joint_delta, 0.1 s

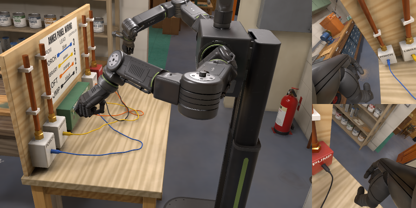R joints 120 65 -133 108 -110 81 -53, 495 -392 177, 9 18 -98, 18 -97 -17, 13, tips 14 21 91, 14 57 92, 5 37 62, -8 34 55, -18 33 50. L joints 132 79 -131 130 -120 74 -94, 462 331 243, 6 -11 -99, -87 -50 1, 13, tips 14 -21 90, 14 -58 92, 5 -37 62, -8 -34 55, -18 -33 50. Torso joints 795. Base. Camera 196 1126 735, 7 -88 -47, -99 -10 4

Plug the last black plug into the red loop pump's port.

done
